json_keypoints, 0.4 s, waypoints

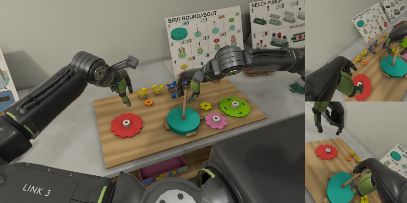R 451 -8 148, 1 12 -99, 94 34 5, 30, tips 15 25 124, 24 69 125, 7 69 125, -10 40 61, -21 38 56. L 480 191 188, -10 -25 -96, -94 34 1, 31, tips 15 -15 124, 15 -78 125, 6 -44 75, -10 -40 66, -21 -39 60. Base. Camera -38 265 641, 70 -21 -68, -32 -95 -4
{"right": {"points": [449.0, -21.8, 267.1, 427.5, -16.0, 146.6, 474.1, 0.8, 149.3], "thumb": [15.4, 24.8, 124.0], "index": [23.8, 69.4, 125.5], "middle": [6.6, 69.4, 125.4], "ring": [-9.7, 40.5, 61.5], "little": [-21.0, 38.2, 55.9]}, "left": {"points": [491.6, 220.5, 303.7, 456.3, 199.8, 188.1, 504.1, 182.4, 187.8], "thumb": [15.0, -15.1, 124.3], "index": [15.4, -78.2, 125.3], "middle": [6.0, -43.7, 74.6], "ring": [-9.6, -39.7, 66.5], "little": [-21.4, -39.0, 59.6]}, "base": [0.0, 0.0, 0.000]}

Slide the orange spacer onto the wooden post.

{"right": {"points": [449.3, -22.1, 283.1, 427.2, -16.4, 162.6, 474.8, 0.7, 165.3], "thumb": [15.5, 23.6, 124.1], "index": [23.8, 70.3, 125.5], "middle": [6.5, 69.9, 125.4], "ring": [-9.7, 40.6, 64.0], "little": [-20.9, 38.0, 57.7]}, "left": {"points": [493.0, 218.3, 298.2, 460.0, 194.3, 182.5, 509.0, 180.0, 182.7], "thumb": [15.2, -14.9, 124.3], "index": [15.4, -78.4, 125.3], "middle": [6.0, -43.7, 74.7], "ring": [-9.6, -39.8, 66.6], "little": [-21.5, -39.0, 60.0]}, "base": [0.1, 0.1, 0.000]}
